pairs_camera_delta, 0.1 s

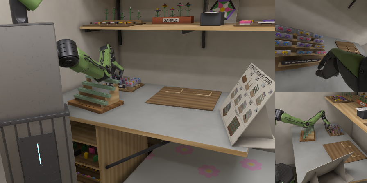R -148 -78 1850, -15 97 19, 91 6 41, 0, tips 20 37 125, 21 57 125, 5 34 78, -9 33 67. Base. Camera 559, -3 -95 -30

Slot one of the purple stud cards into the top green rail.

position x=+25 y=-18 z=+27 rotation rx=+8.0 ry=-2.8 rz=-3.7 thumb thumb_x=+0 thumb_y=+1 thumb_z=+0 index index_x=+0 index_y=+0 index_z=+0 middle middle_x=+0 middle_y=+0 middle_z=+1 ring ring_x=+0 ring_y=+0 ring_z=+0 | base forward=+0 left=+0 turn_left=+0.0
